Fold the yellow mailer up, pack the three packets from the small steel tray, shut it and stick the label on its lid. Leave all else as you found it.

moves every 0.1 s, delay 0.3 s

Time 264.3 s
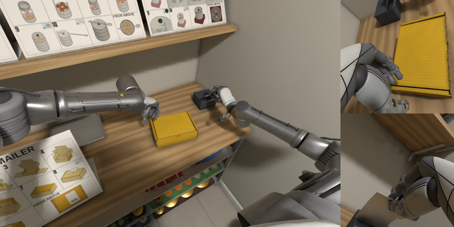C545 R561634423471556578480417553000t518545634i525556636m506558634r489551630e627600300 L478638378489598487438483423039t514477634i525422636m506421636r489421632e411557302 E477545

R460494465502501501500t497511496e492514498
R460495465502501501500t497511496e489519497
R460498465501501500500t497511496e486523496
R460500465502501500500t497511496e483526496
R460503465502501501500t497511496e480528494
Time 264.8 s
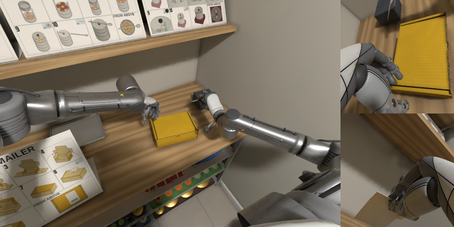C545 R541630405473554580483416551000t518545634i525556635m506558634r489551630e628600300 L478638378489598487438483423039t514477634i525422636m506421636r489421632e412557302 E477545

R460504465502501501500t497511496e477530493
R461504465502502501500t497511496
R466503468t497511496
R480500481t497511496
R493499494t497511496
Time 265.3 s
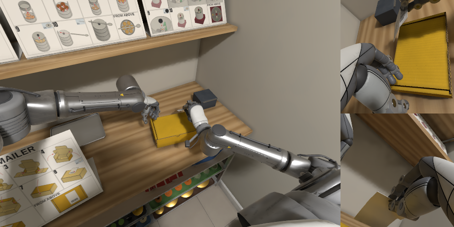C545 R521631387475551582485414549000t518545634i525556635m506558634r489551630e619614296 L478638378489598487438483423039t514477634i525422636m506421636r489421632e412556302 E477545

Rt496511496
Rt496511496
Rt496511496
R499499498t496511496m500496498 L499499498
R499504497t496511496 L509500503
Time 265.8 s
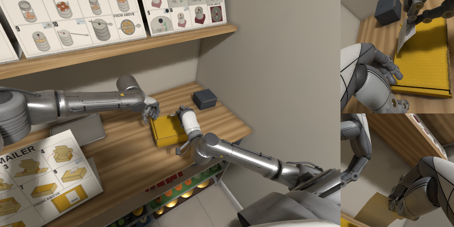C545 R514632381475550583486414548000t518545634i525556635m506558634r489551630e613621294 L478638378489598487438483423039t514477634i525422636m506421636r489421632e412556302 E477545

R500511497500501500500t496511496 L522501511
R501514496500501499500t496511496 L532502516e542506512
R502514494499501499500t496511496 L534502517
R502513492t496511496 L534502517
R501513490498500499500t496511496 L532502516
